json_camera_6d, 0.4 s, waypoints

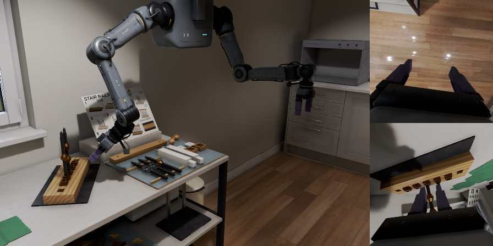R -408 156 1392, -70 70 14, 2 22 -98, 25. L 612 -61 1623, 0 95 30, 74 -20 64, 94. Camera 698, 0 -95 -30
{"right": {"position": [-0.408, 0.156, 1.392], "rotation": [0.714, 0.681, 0.164, 0.019, 0.216, -0.976], "gripper": 0.025}, "left": {"position": [0.612, -0.061, 1.623], "rotation": [-0.671, -0.223, 0.707, 0.742, -0.196, 0.641], "gripper": 0.094}}

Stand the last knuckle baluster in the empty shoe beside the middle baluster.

{"right": {"position": [-0.310, 0.145, 1.435], "rotation": [0.903, 0.407, -0.136, -0.204, 0.128, -0.971], "gripper": 0.025}, "left": {"position": [0.612, -0.061, 1.623], "rotation": [-0.671, -0.223, 0.707, 0.742, -0.197, 0.641], "gripper": 0.094}}
